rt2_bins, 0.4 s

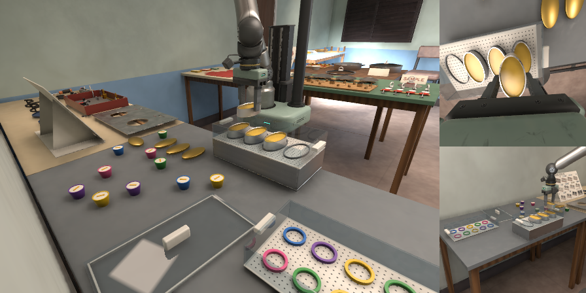R 425 226 184, 0 0 -100, -9 -100 0, 56. Base. Camera 1038 700 405, -63 -64 -43, -70 71 -4

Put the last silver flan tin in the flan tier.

0 134 217 128 129 128 140 134 128 128 128
